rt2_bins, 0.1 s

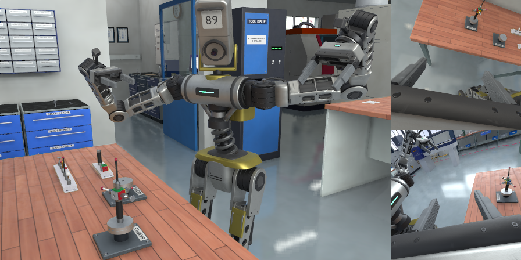R 404 -148 378, -4 97 -23, 100 2 -8, 70. L 239 491 400, 61 -29 -74, -37 -93 6, 110. Base. Camera 1138 839 486, -73 -64 -23, -66 75 -1

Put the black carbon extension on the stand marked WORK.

0 127 115 113 108 131 125 169 128 128 128 128 128 128 0 128 128 128
